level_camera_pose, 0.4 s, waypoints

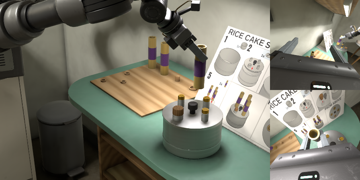R 184 483 1214, 66 74 13, 20 0 -98, 31. L -71 373 1721, 92 7 -38, -38 3 -92, 110. Camera 734, 0 44 90, 100 1 0
R546621554566574513520500402031 L482593680592507462462503408110

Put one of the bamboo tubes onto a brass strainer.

R550620541566574509514499401021
